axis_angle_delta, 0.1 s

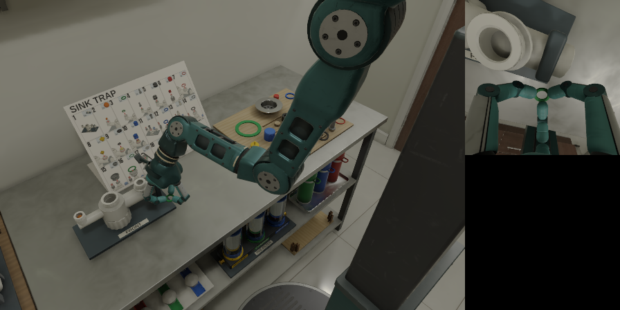R 429 180 55, 1 0 -100, -17 -98 0, 21, tips 0 -20 135, 16 9 135, -16 9 136. Base. Camera -164 406 783, 58 -45 -68, -62 -78 -2

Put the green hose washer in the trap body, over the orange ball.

position: -1.4 1.3 3.0; rotation: -0.46 0.89 -0.01 0.1; gripper: 0.6; thumb: 0.0 0.2 -0.1; index: -0.2 -0.3 -0.1; middle: 0.2 -0.2 -0.2
base: 0.0 0.0 0.0
